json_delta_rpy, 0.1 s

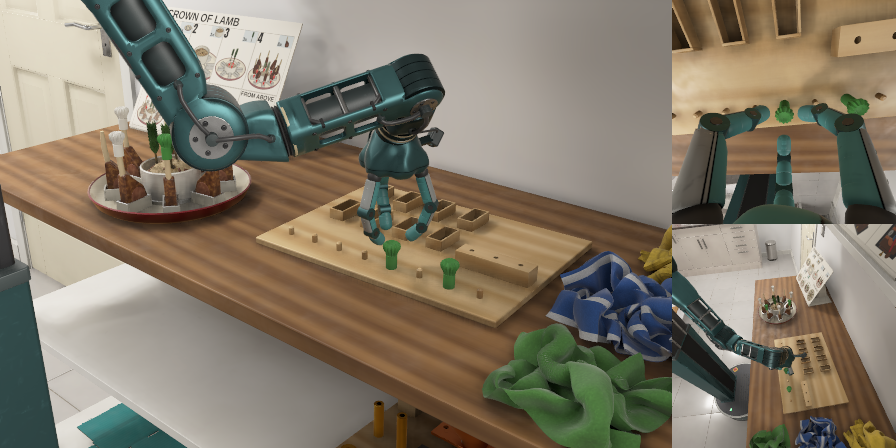R 457 -174 936, 1 1 -100, -55 -83 -1, 39, tips 0 -28 152, 24 14 152, -24 14 153. Base. Camera -402 -833 1415, 68 61 -40, 66 -75 -1

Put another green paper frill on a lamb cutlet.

{"arm": {"position": {"x": 0.1, "y": -0.3, "z": -6.3}, "grip": 0.23, "thumb": {"thumb_x": 0.0, "thumb_y": 4.5, "thumb_z": 0.0}, "index": {"index_x": -3.8, "index_y": -2.2, "index_z": 0.1}, "middle": {"middle_x": 4.7, "middle_y": -2.8, "middle_z": 0.0}}}
